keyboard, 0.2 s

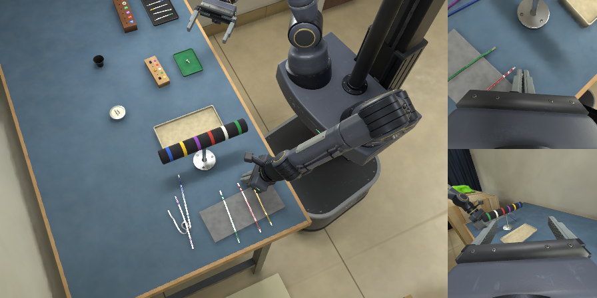R -27 1170 1026, -36 7 -93, -93 -4 35, 110. L 99 1385 617, -48 85 20, 38 0 92, 3. Camera 1402, 2 89 46, 100 -2 0

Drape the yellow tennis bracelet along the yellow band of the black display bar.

L> d1 r23 s1 k1 z3
